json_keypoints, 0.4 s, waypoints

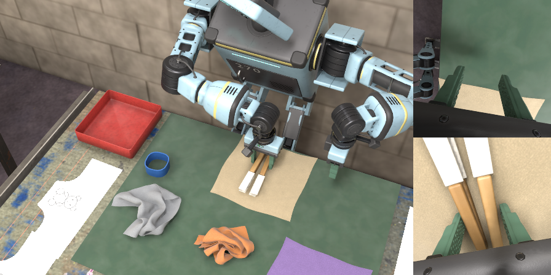R 431 136 870, -1 1 -100, -1 -100 -1, 50. L 417 360 948, -1 0 -100, 100 0 -1, 50. Base. Camera 1398 460 2158, -58 -31 -75, -44 90 -3
{"right": {"points": [432.4, 134.7, 990.4, 431.1, 170.4, 870.7, 430.2, 100.6, 870.2]}, "left": {"points": [418.7, 360.1, 1067.9, 452.2, 360.0, 947.5, 382.2, 359.8, 948.4]}, "base": [0.0, 0.0, 0.000]}

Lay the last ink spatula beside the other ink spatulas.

{"right": {"points": [432.5, 134.6, 990.5, 431.1, 166.5, 870.7, 430.3, 104.2, 870.3]}}
